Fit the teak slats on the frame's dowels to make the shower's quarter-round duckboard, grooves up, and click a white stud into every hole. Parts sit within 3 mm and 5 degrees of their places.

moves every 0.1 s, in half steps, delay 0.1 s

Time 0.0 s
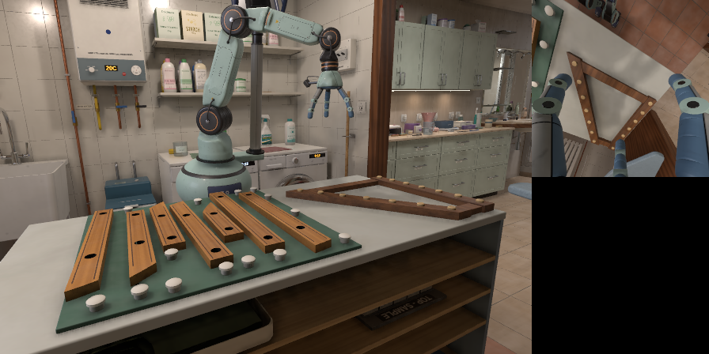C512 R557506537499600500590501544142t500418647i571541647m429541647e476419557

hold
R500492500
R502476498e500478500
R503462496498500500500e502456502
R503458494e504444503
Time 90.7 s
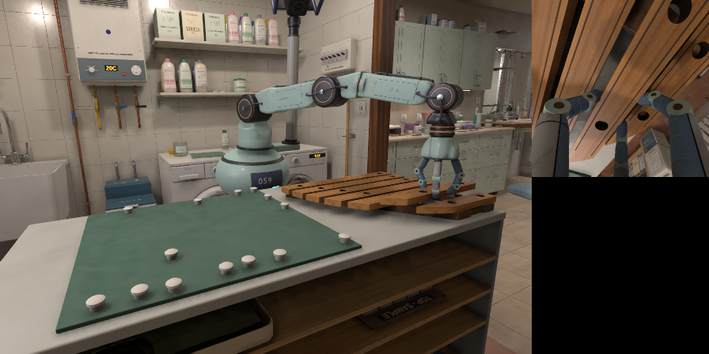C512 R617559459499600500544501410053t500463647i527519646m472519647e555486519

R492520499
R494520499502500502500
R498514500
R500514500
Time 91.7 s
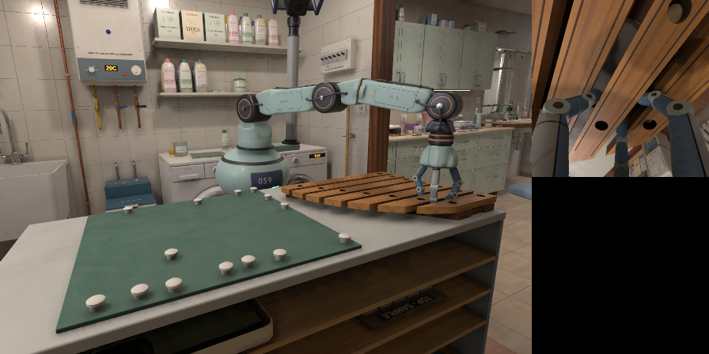C512 R616564459498600501544502410055t500462647i528519647m471519647e555491518

Rt500518495i507489500m496489500
Rt500521494i505487499m496488499
hold
Rt500503500i498499499m501499500
R500502500t500501500i499500500
Rt500499500i501500500m499500500
Rt500497500i504501500m497501500
Rt500495500i505502500m495502500
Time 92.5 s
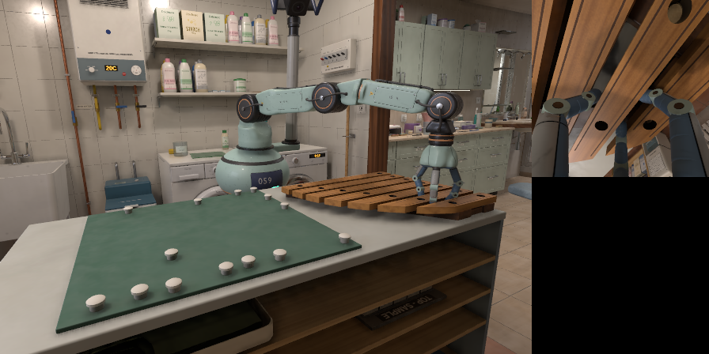C512 R616565459498600501544502410059t500461647i532519647m469519647e555491518

hold
Rt500495500i506503500m494503500
Rt500494500i507503500m494503500
Rt500493500i507504500m494503500
Ri508504501m494504501
Rt500492500i509505501m494504501
Rt500491500i509506501m494505501
Rt500490501i510506501m494505501
Ri510507501m493506501
Rt500489501
Rt500488501i509508501m494507501
R500502502m494508501
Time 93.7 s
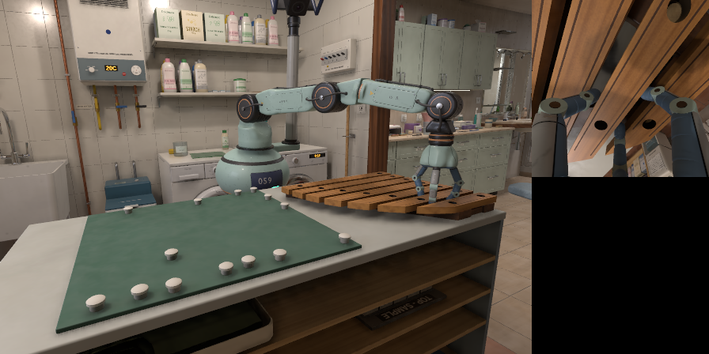C512 R616564459498600501544501410065t500460646i537519648m465519647e555491518

R500492502t500487501i508509500
R500482502t500486501i508509500m494508500
R500474502t500486501i506509500m496508500
R500474502t500487501i503507500
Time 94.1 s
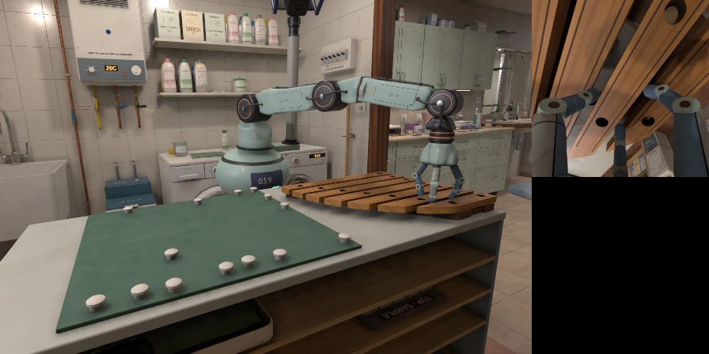C512 R616561459498600501544502410076t500456647i543523648m461523648e555488518

R500484502t500489500i500506499m499505499
Rt500496500i497500500m503498500
Rt500499500i494495500m504495500
Rt500503500i495494500m504494500
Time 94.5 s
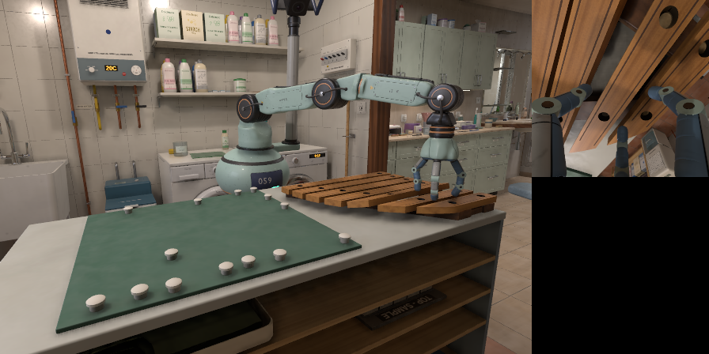C512 R616559459498600501544502410085t500446647i542528648m461527647e555488518

Rt500508500i496495500
Rt500510499i498497499
Rt500509499i498498499
hold
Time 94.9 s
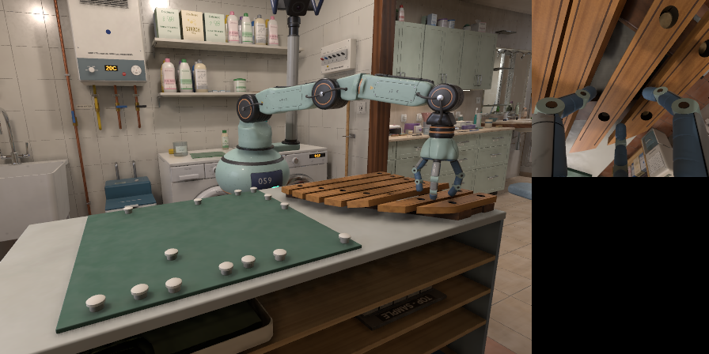C512 R616559459498600501544502410071t500455647i538522647m464522647e555488518

R500496500t500505500i494497500m505496500
R498478498t500512500i489494500m511493500
R493460495t500512500i489494500
R464466476498500500500t500511500i495497500m505497500
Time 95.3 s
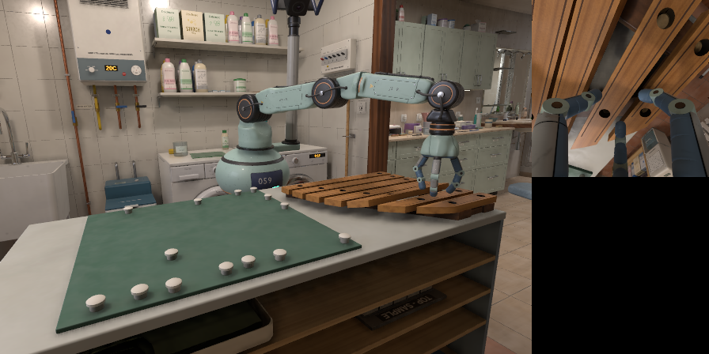C512 R616556459498600501544502410054t500465647i530518647m470518647e555487518

R434480456t500505500i495497500m504497500
R418490446498502500500t500511496i485491494m515491494
R416498443498500500500t500502500i497498499m503498499
R414498443498500500500t500499500i501500500
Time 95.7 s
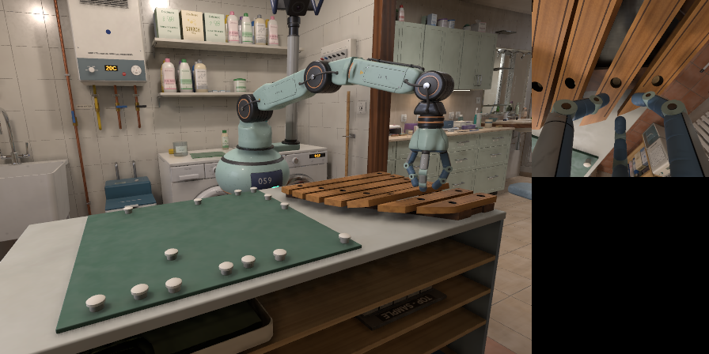C512 R600552448498600499544500410027t500477645i518511644m482510644e546472514

R414498443498500500500t500495502
R416498443496500499500m497502501
R415500441
R416500443498500500500
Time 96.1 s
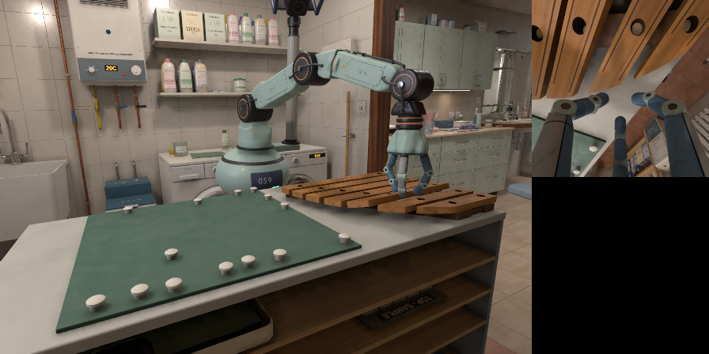C512 R583552437499600498544498410038t500472647i523513646m477513646e538468509

R412500443498500500500
R416498443496500499500
R414500443
R416504443498500500500
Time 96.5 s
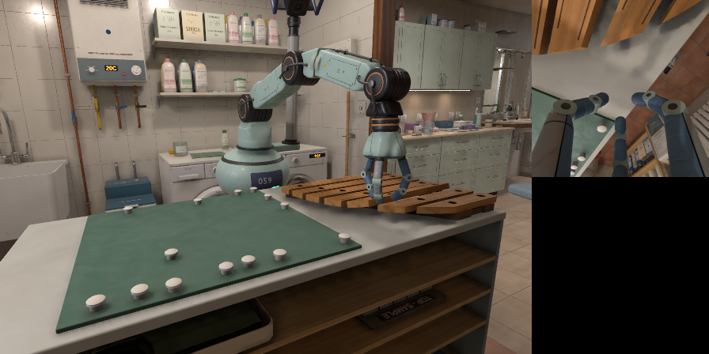C512 R565552424500600496544496410039t500472647i524514646m477514646e528469504

R416508443498500500500
R420522446496500499500
R429536452
R445538462
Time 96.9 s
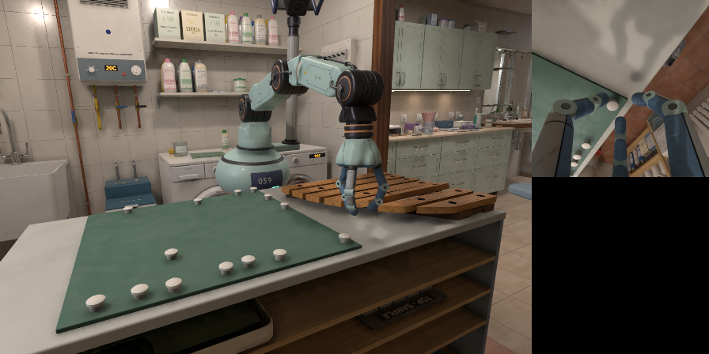C512 R545556411501600494544495410039t500472647i524514646m477514646e517479496

R466532476
R484518489498500500500
R496506497
hold
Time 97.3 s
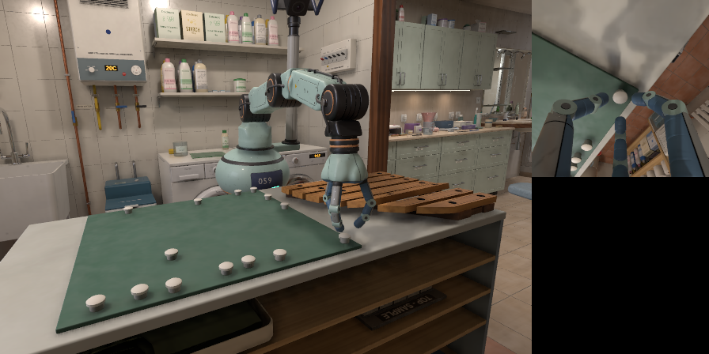C512 R540561408501600494544494410039t500472647i524514646m477514646e515485494

hold
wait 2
R500500500
R500508498
R500524498502500500500
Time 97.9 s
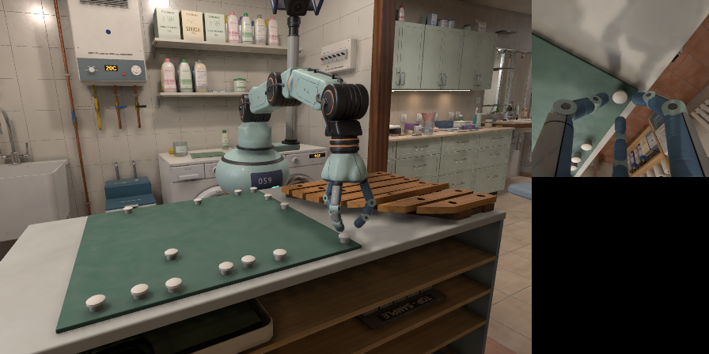C512 R540561408501600494544494410039t500472647i524514646m477514646e515484494

R500534498
R500532498
R500520500
R500510500
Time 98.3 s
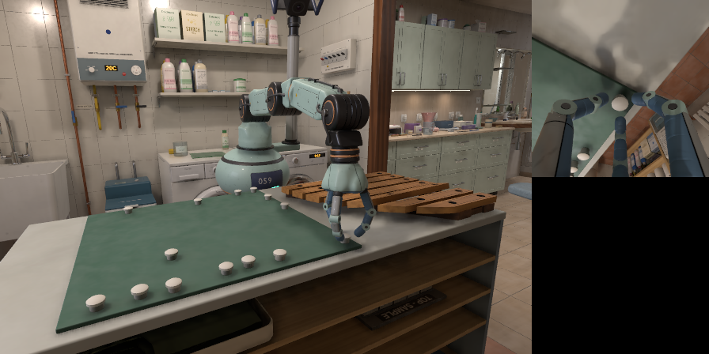C512 R540566408501600495544495410039t500472647i524514646m477514646e515492494

hold
hold
hold
Rt500505500i496498500m503498500
hold
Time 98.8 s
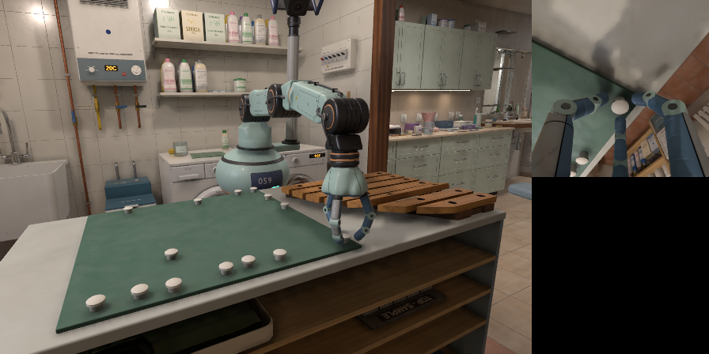C512 R540568408501600494544495410039t500472647i524514646m477514646e515493494

Rt500505500m504498500
Rt500505500i496498500m504498500
Rt500505500m504498500
Rt500505500i496498500m504498500
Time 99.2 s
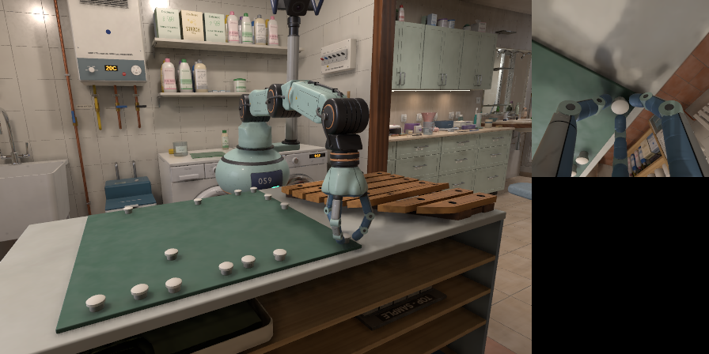C512 R540568408501600494544495410029t500478647i520511646m480511646e515493494

Rt500505500i496498500m504498500
Rt500501500i500499500m500499500
Rt500506497i493496496m507496496
Rt500511494i486492492m514492492
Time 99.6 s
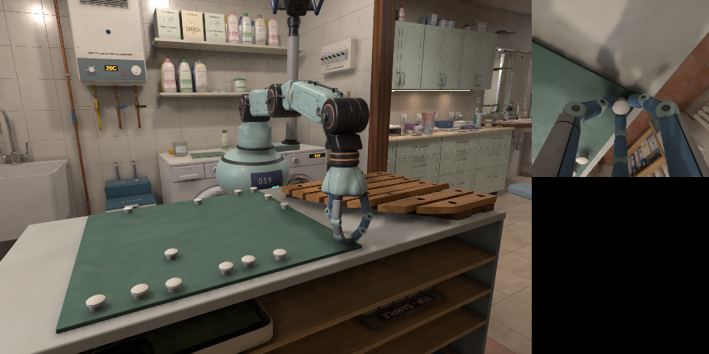C512 R540568408501600494544495410024t500482647i518511647m483510647e515493494

Rt500516492i481489489m519489489
Rt500514493m517490490
hold
hold
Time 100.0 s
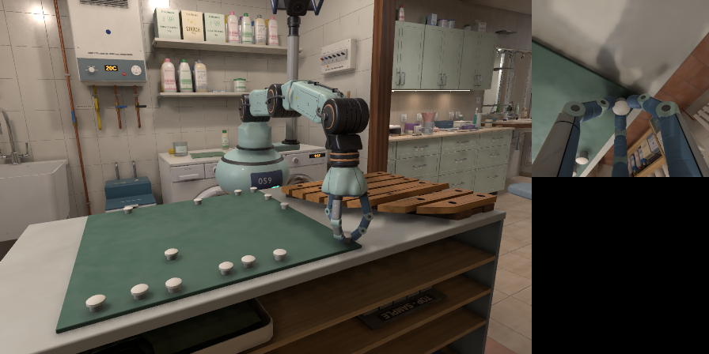C512 R540568408501600494544495410020t500483646i517510646m484509645e515493494

R502476500
R506452503
R520436515502500500500
R537434531
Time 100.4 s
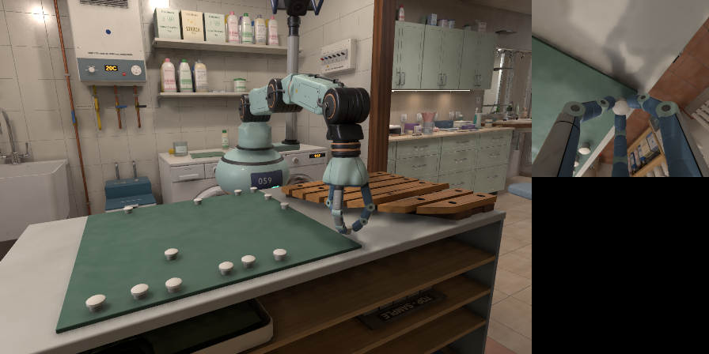C512 R542559409501600495544495410020t500483646i517510646m484509645e516486495

R561454547502500500500
R578480558
R585496563504500501500
R587498563
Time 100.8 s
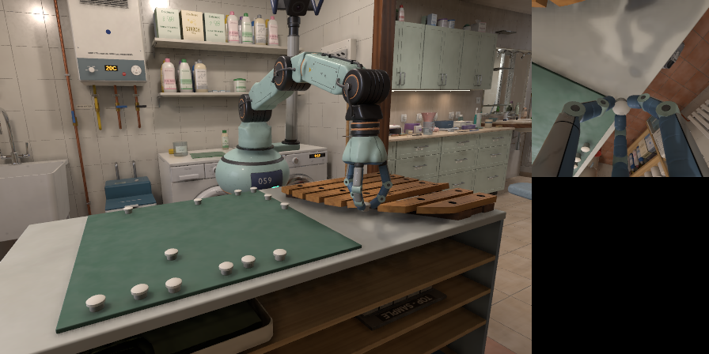C512 R555553419500600496544496410020t500483646i517510646m484509645e521473499

R586502565
R585500563502500500500
R587500563
R587502563504500501500
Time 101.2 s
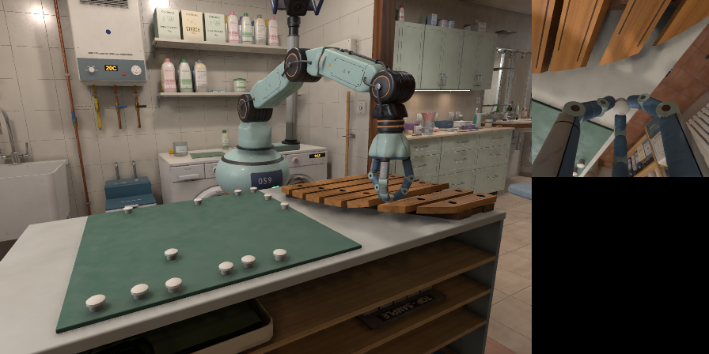C512 R577553434500600497544497410020t500483646i517510646m484509645e533465508

R586502565
R585502563
R585508563502500500500
R583514563504500501500
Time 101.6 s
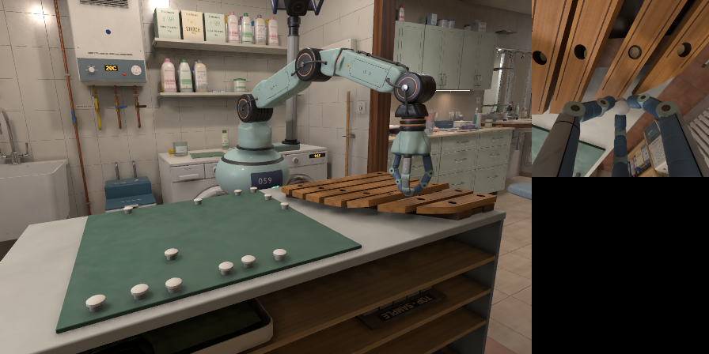C512 R593553447499600498544499410020t500483646i517510646m484509645e541465512

R567518550t500514493m517491491
R547514534
R524510516
R507502505
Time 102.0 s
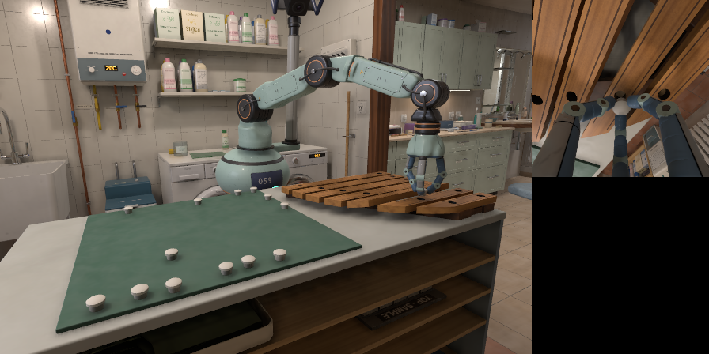C512 R606557456499600500544500410020t500483646i517510646m485509645e548470517

hold
hold
hold
R496508501
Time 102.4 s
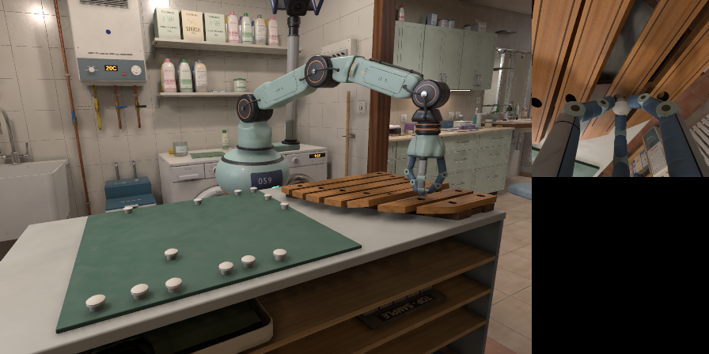C512 R606557457499600500544500410020t500483646i517510646m485509645e549470517

R493518503
R495520503
R500516502
hold
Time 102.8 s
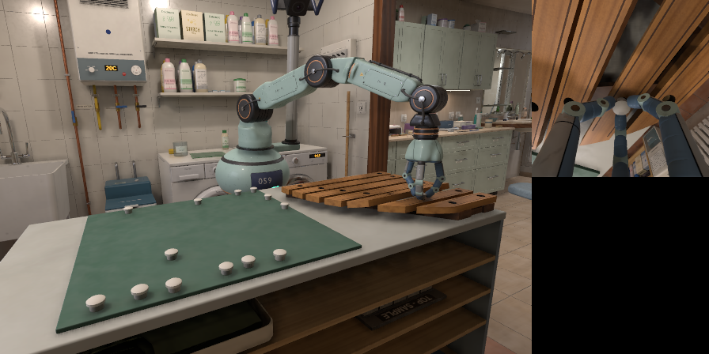C512 R605560457499600500544500410020t500483646i517510646m485509645e549470517

R500502500
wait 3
Rt500507497i491494496m509495496
Rt500501500i499500500m501500500
Rt500498500i502501500m498501500
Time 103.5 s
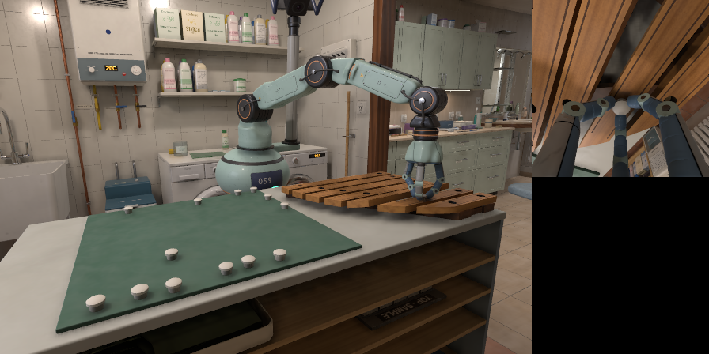C512 R605561457499600500544500410020t500483646i517510646m484509646e549470517

Rt500496500i503502500m497502500
Rm497501499
Ri502501500
Rt500497500i501500500m498501500
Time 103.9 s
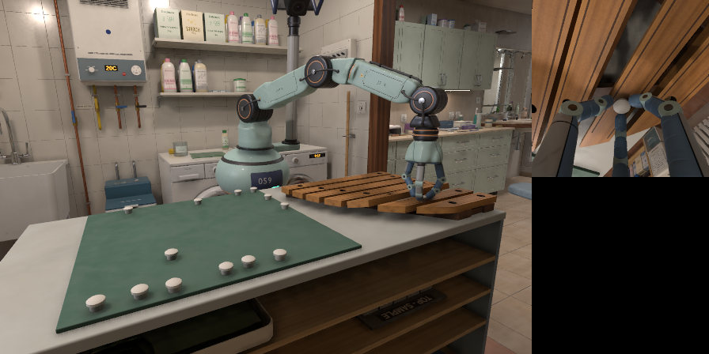C512 R605561457499600500544500410028t500479646i520512646m481511645e549470517

Rt500497500
Rm499501501
hold
R500492498t500499500m499500501
R503476496498500500500
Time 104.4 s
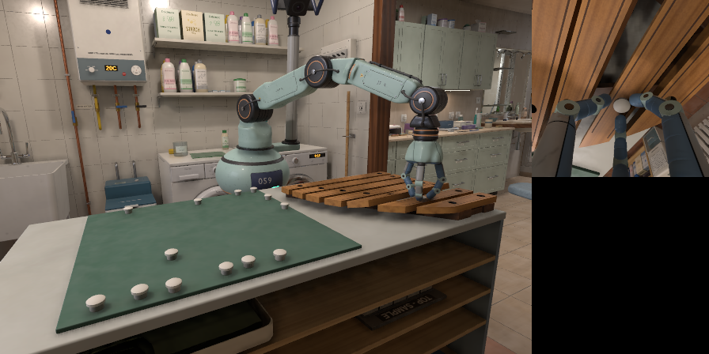C512 R605561457499600500544500410032t500476646i521512646m480512646e549470517

R506474487494500497500i501501500
R513486474487500492500
R513506472487500492500
R509522483492500497500
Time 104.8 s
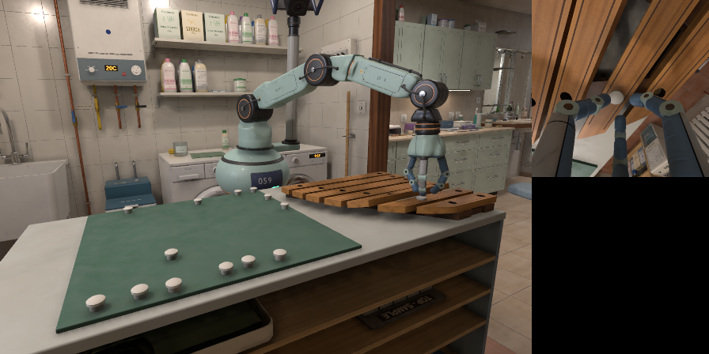C512 R607557453503600494543493410033t500476646i521512646m479512647e548469517

R503532492496500499500
R502536498
R500540498
R503538494t500498503
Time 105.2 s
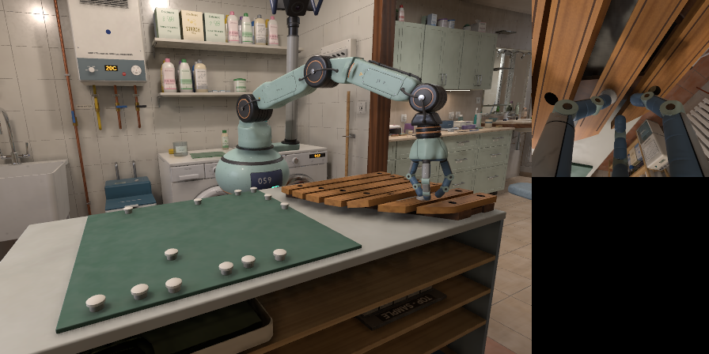C512 R607559452503600492543491410032t500478644i522513646m479512647e549471517

Rt500496504
hold
Rt500495505
R503530492t500494505
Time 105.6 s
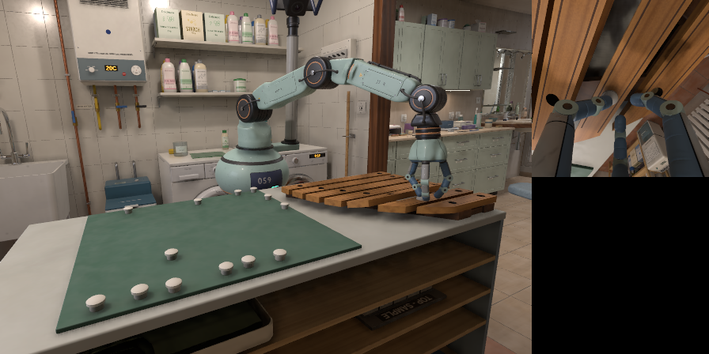C512 R607560453503600493544492410031t500479644i522513646m479512647e549471517

R503522492498500500500t500494506
R503512492t500493505
R501502492498500502500t500493505
R501492494t500493503
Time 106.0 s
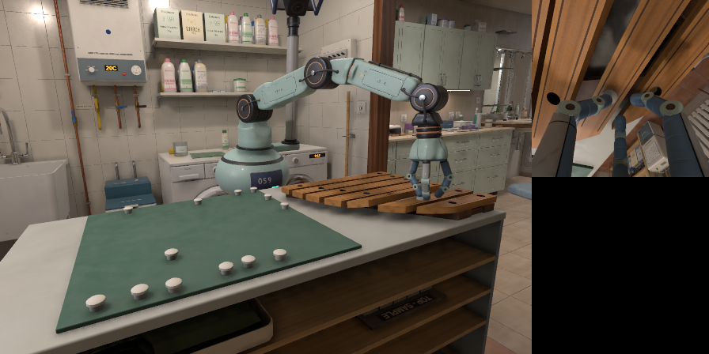C512 R608559452503600493544493410032t500477647i522513646m479512647e549471517

R500480498
R500478500t500497500
R500488502t500503497
R500498500t500504497
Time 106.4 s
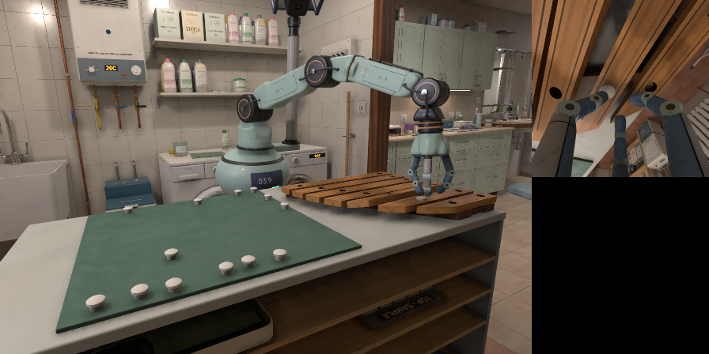C512 R608555451502600492544492410036t500471650i522513646m479512647e549470517

Rt500504498
Rt500502499
hold
hold
R500504500500500498500
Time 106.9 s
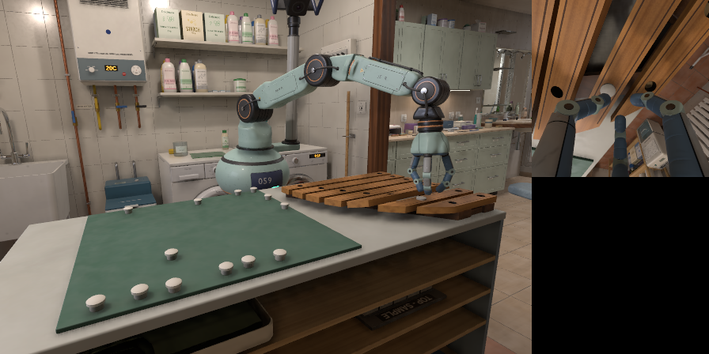C512 R608555451502600492544492410033t500476647i522513646m479512647e549469517

R502506500498500498500
R502504500498500498500
hold
hold
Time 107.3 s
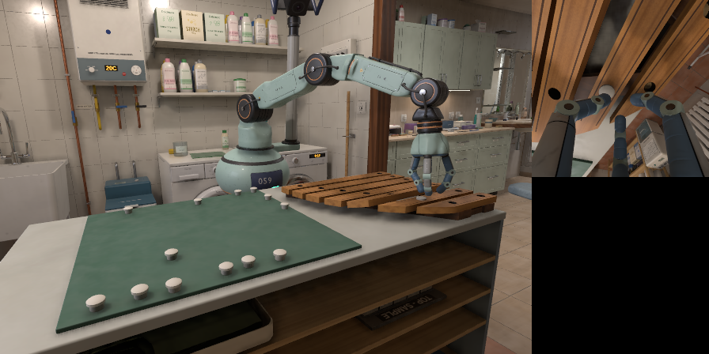C512 R608556452504600491544491410033t500476647i522513646m479512647e548468517

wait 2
R500512500
R500524500
R500528500
R500526500
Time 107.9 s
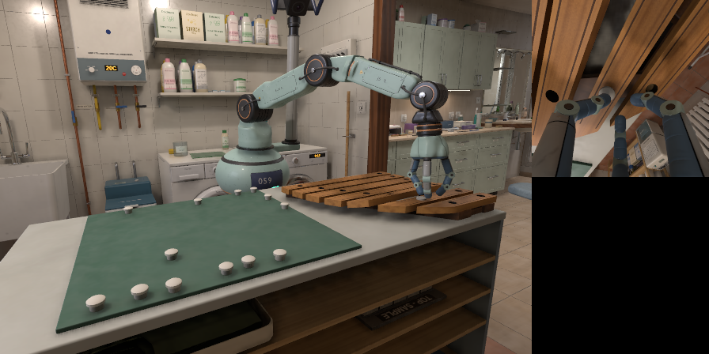C512 R608558452504600492544491410033t500476647i522513646m479512647e549470517

R500532500
R503538496
R503538494t500496503
Rt500495504
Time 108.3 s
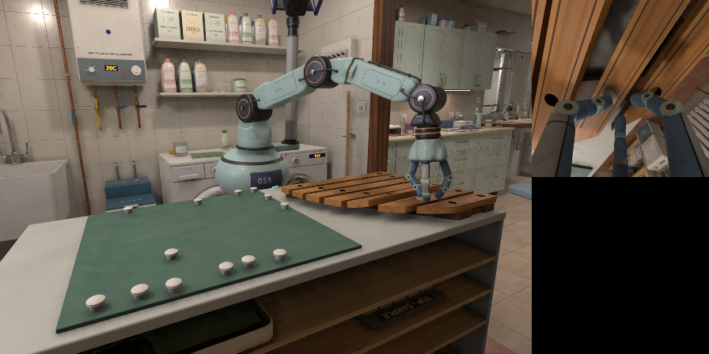C512 R608560452504600492544491410031t500479644i522513646m479512647e549471517

Rt500493505
Rt500492506
R503532492t500488506i502501500m497502500
R503512492t500486506
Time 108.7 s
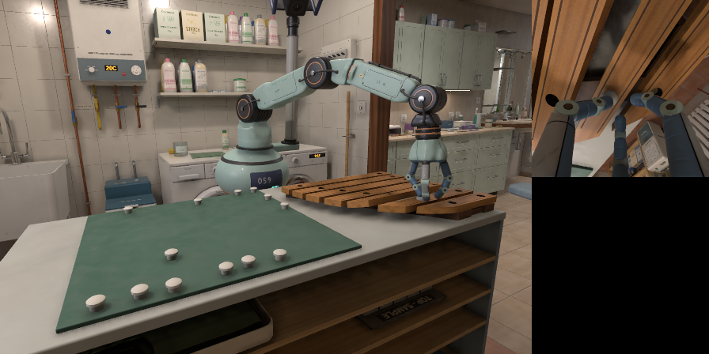C512 R607560453504600493544492410031t500480644i522513646m479512647e549471517

R499492494t500485506
R468478497t500485505
R432470505t500488503
R408474507t500499500
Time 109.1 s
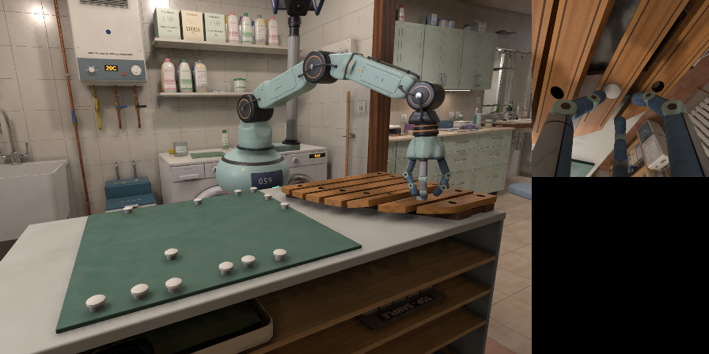C512 R601556452504600492543491410044t500464650i523514646m476514647e544461518

R397490507500500500500t500507498
R393500508502500502500t500508497
R389500508t500506498
R389500508502500502500
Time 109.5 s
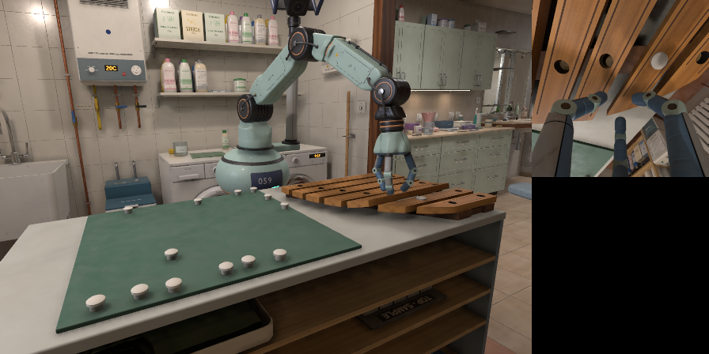C512 R581554454504600492544491410040t500471647i523514646m476514647e535448519

R391500510504500503500
R395500509
R391500508
R389500508
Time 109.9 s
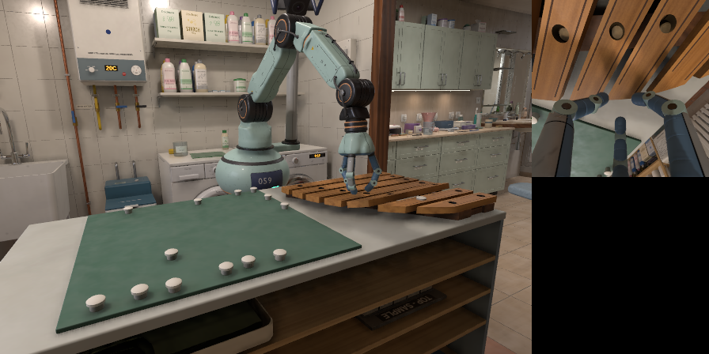C512 R555554456503600493544492410039t500472647i523514646m476514647e521436520

R389500508502500502500
R395502509
R393502508502500502500
R391500508
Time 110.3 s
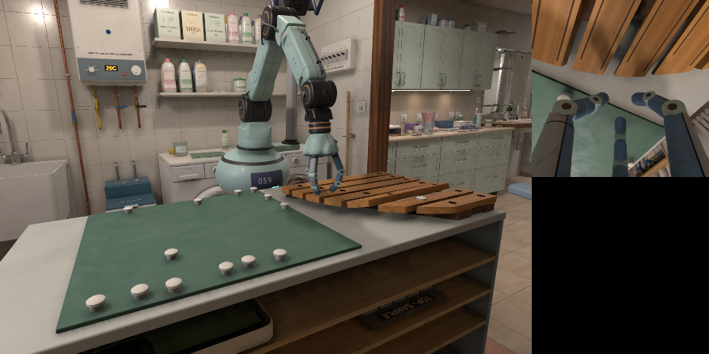C512 R531554458503600494544493410039t500472647i523514646m476514647e510430521

R391500508504500503500
R391498508
R391500508
R391500508
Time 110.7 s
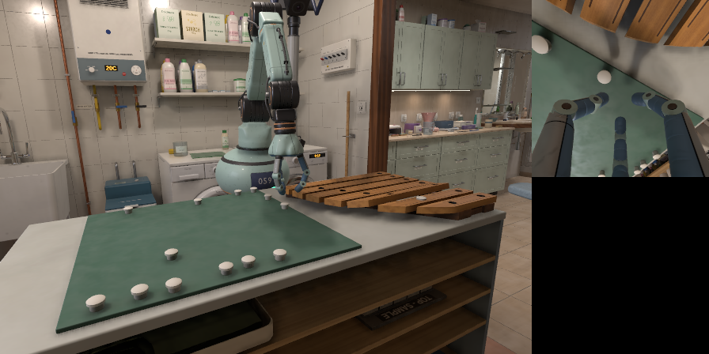C512 R510554459502600495544495410039t500472647i523514646m476514647e501428521

R391500508502502502500
R391500508
R391500508502500502500
R393498508
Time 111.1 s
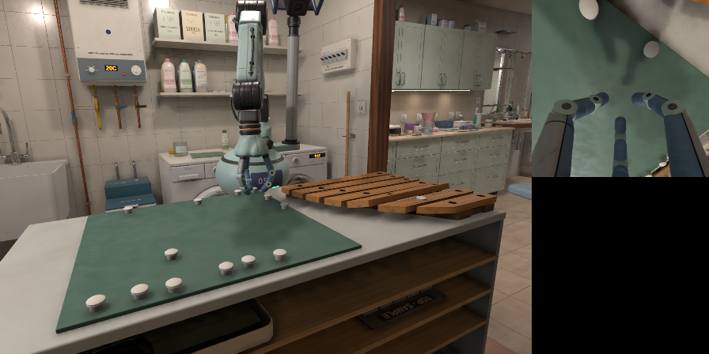C512 R487553461502600496543495410039t500472647i523514646m476514647e490426522

R391498510502500502500
R391500510
R391500508502500502500
R393500506501500504500
